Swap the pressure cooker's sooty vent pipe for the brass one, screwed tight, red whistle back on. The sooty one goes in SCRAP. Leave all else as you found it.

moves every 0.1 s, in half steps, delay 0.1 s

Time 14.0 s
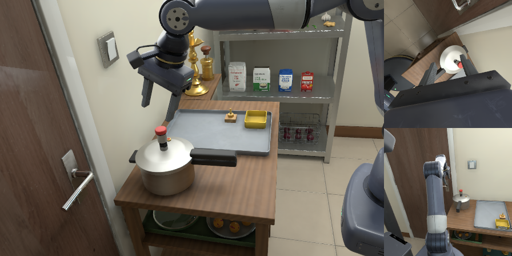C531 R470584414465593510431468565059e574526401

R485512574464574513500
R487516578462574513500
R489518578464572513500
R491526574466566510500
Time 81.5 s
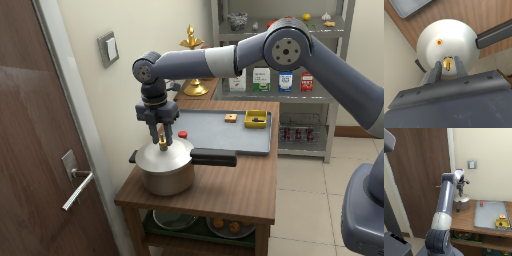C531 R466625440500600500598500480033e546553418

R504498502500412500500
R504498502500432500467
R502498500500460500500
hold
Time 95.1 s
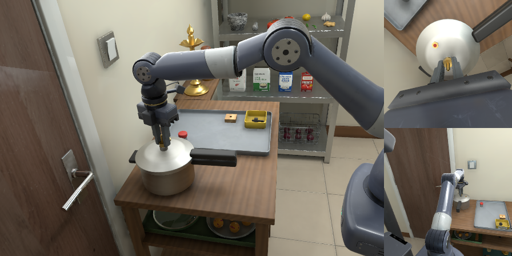C531 R466625440500600500581500441020e546553418

R502498502500594500500
R502498502500612500500
R502498502500612500500
R502498502500612500500
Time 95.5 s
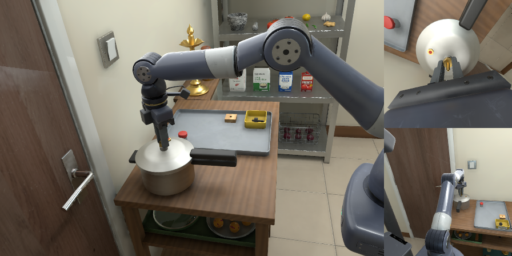C531 R466625440500600500529500404020e546553418

R502498502500612500500
R502498502500612500500
R502498504500612500500
R502498504500612500500
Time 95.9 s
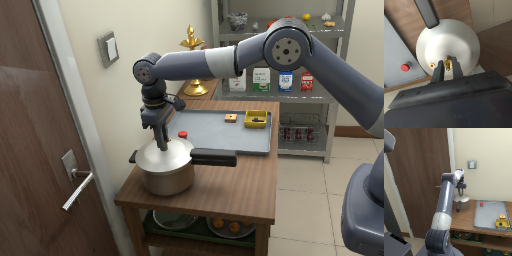C531 R466626440500600500448500414020e546553418

R502498504500610500500
R502498504500600500500
R504500504500592500500
R504500504502588500500
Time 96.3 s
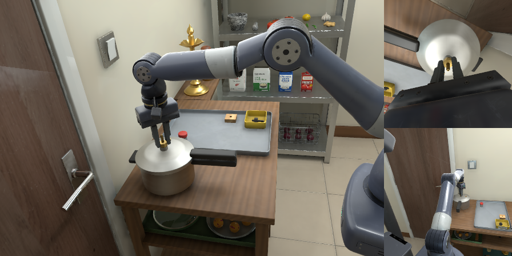C531 R466626440500600500403500475020e546553418

R504500504502584500500
R504502504500584500500
R504502504500584500500
R504502504500580500500
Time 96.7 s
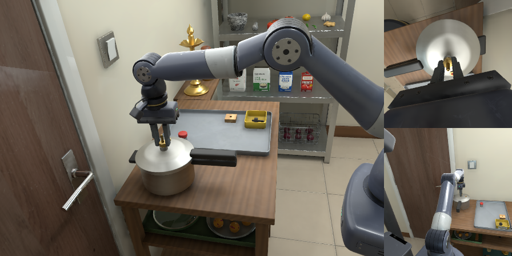C531 R466626440500600500407500537020e546553418

R504502504500574500500
R506502504500562500500
R506502502500552500500
R506502502502542498500
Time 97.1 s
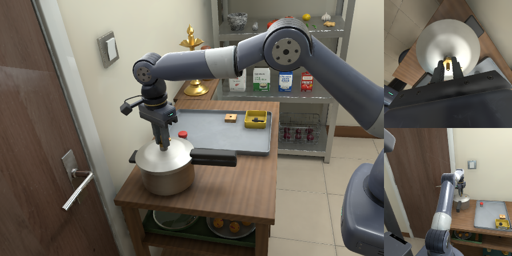C531 R466626440500600500436500577020e546553418

R506502502502534498500
R506502502500526500500
R504502502500522500500
R504502502500516500500
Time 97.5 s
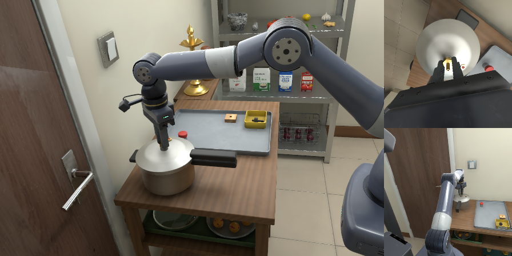C531 R466626440500600500453500588020e546553417

hold
hold
R502502500500502500519
hold
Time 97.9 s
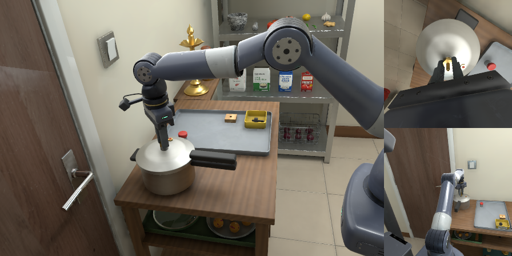C531 R466626440500600500457500590020e546553417

hold
hold
R504494500
R504482500
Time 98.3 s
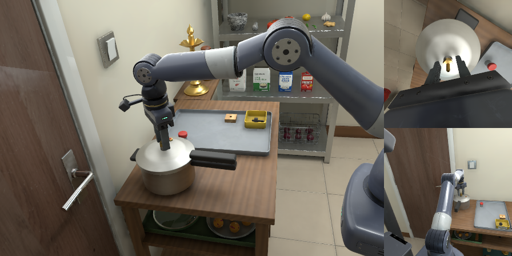C531 R466626440500600500457500590039e546553417

R502468500
R502446502
R504430510500504502520
R510448530500514506500
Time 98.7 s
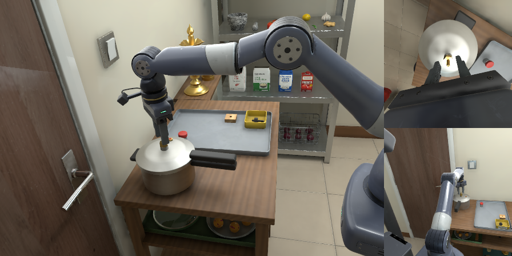C531 R466618441500600500458500591039e547551417

R513476552500524512500
R515498566500530516500
R517504570500532518500
R517508572500532520500
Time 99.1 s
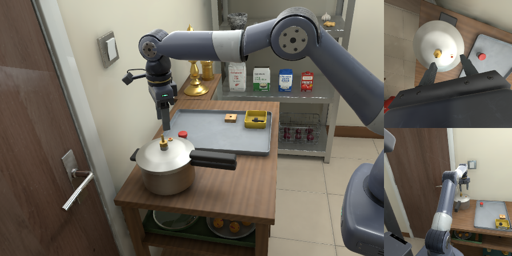C531 R469613452491600501476497597059e553546422

R515510574502534520500
R515514572500534518500
R517520568500532520500
R517532570500532520500
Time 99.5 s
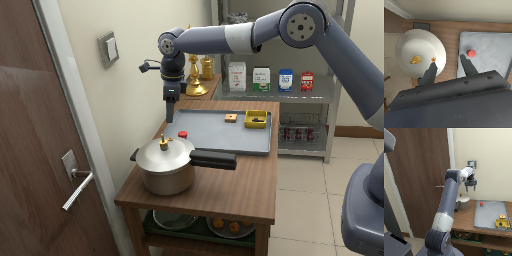C531 R471616468477597505501495600059e559543428

R515540568500532520500
R515554568500530520500
R515562564500530522500
R513566552498526518500
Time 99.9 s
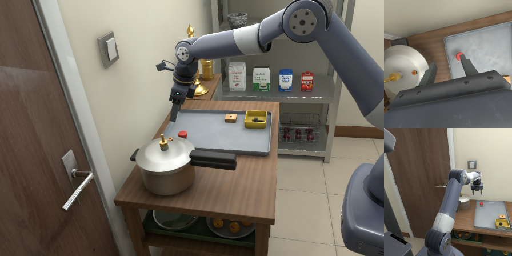C531 R474627483465593512525497597059e562544434

R509562538500518514500
R506550522500510508500
R504530506
R502512498
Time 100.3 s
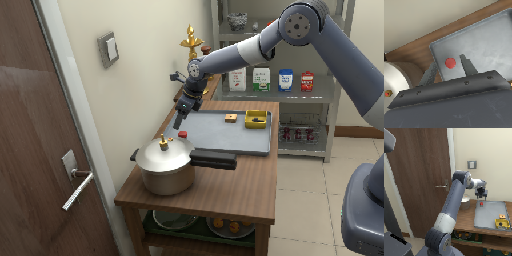C531 R476639490459590516537500593059e560547437

hold
hold
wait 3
R500498498
hold
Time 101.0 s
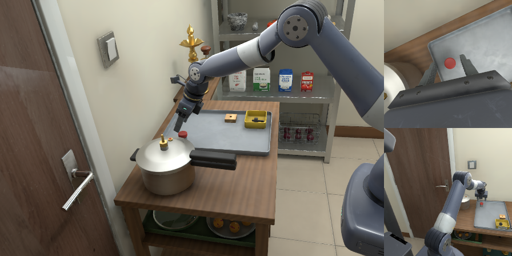C531 R476640489459590516537500593059e560547437

hold
hold
R502506500
R502516500
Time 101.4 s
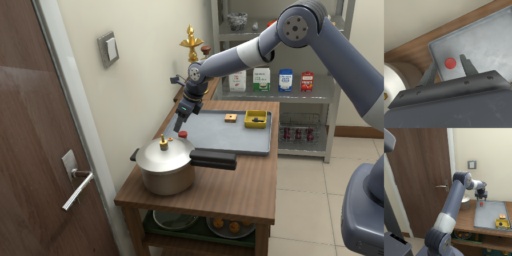C531 R475641489459590516537500593059e560548437

R502530500
R502536498
R502538498
R502534498
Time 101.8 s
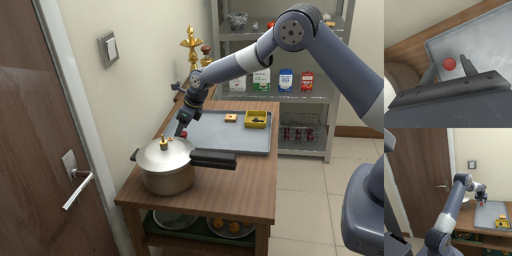C531 R475648489459590516537500593059e558551439

R502524500
R502514500
R502506500
hold
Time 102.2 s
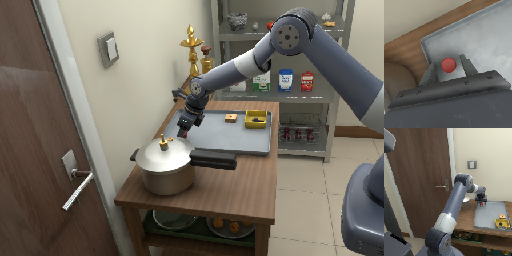C531 R475652489459590516537500593059e557553440

hold
R502498500500500500460
R502498500500500500460
R502500500500500500460
R502500500500500500460
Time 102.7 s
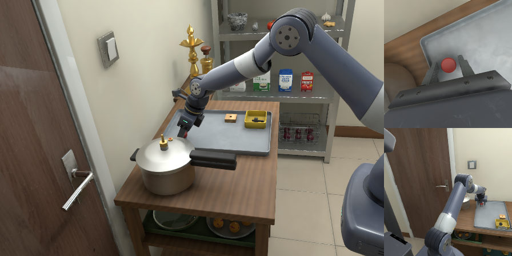C531 R475652489459590516537500593041e557553440

R502498500500500500460
hold
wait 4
R502484498
R502464498
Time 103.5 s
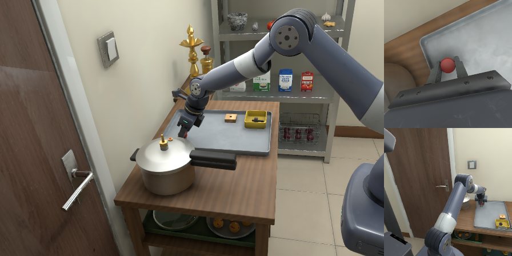C531 R475652489459590516537500593032e557552439

R500436492500498500500
R498414484
R496404472500496500500
R493402462500492500500
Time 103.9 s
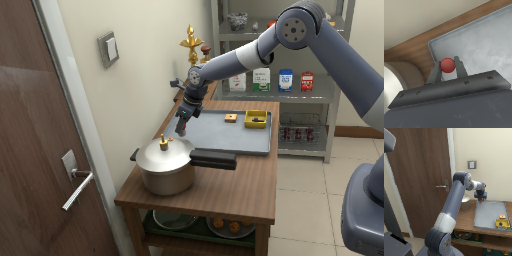C531 R475638487459590516536500593032e561545435

R491402454500492500500
R489406448500492500500
R487416436500488500500
R485428424500486500500
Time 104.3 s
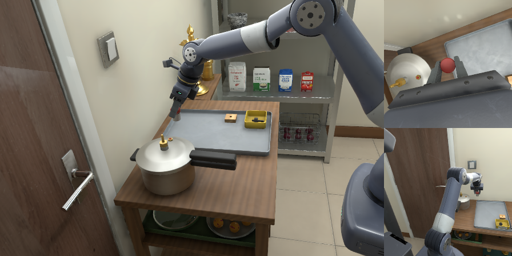C531 R472617476458590513529500596032e566537427

R483444410500484500500
R481464402500482500500
R478476396498482502500
R481486402498484502500
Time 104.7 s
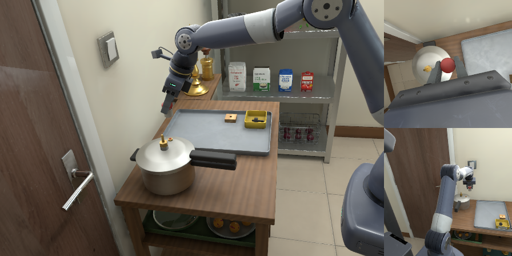C531 R468607456457590508517499599032e568532418

R485498422500486500500
R489508444500488500500
R496516470
R500520490
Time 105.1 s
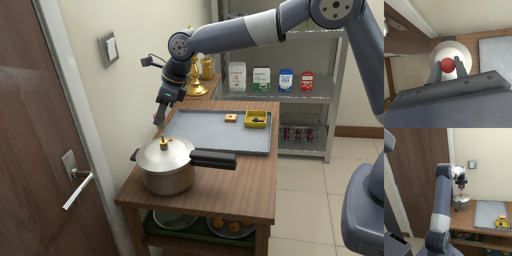C531 R465607442456590504508500600032e567532414

hold
hold
R504498502
hold
hold
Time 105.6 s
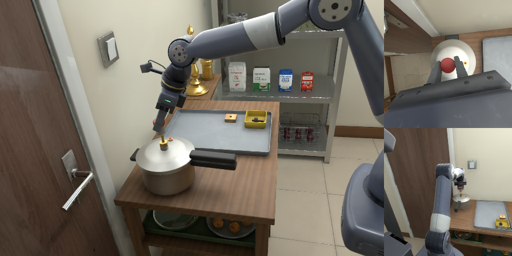C531 R464610440456590503508500600032e567532414

R502498500
R502500500
R504506502
R506508502
R504510502
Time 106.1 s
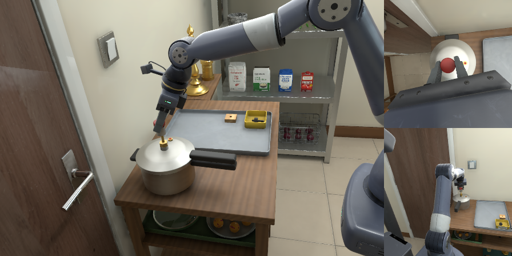C531 R465612441456590503508500600032e566532414

R502508502
R502508500
R502506500
hold
